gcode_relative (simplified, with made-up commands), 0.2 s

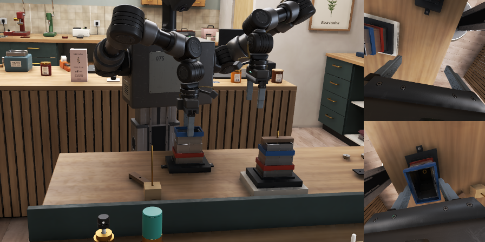R 394 -36 143, 0 0 -100, 98 -19 0, 69. L 421 209 242, 0 0 -100, -98 19 0, 110. Base. Camera 1691 -568 596, -89 35 -29, 35 93 4

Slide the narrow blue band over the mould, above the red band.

T1 G91 G1 X1.0 Y0.6 Z-14.1 A0.0 B0.0 C0.0 S58.6
T2 G91 G1 X-0.1 Y0.5 Z-0.4
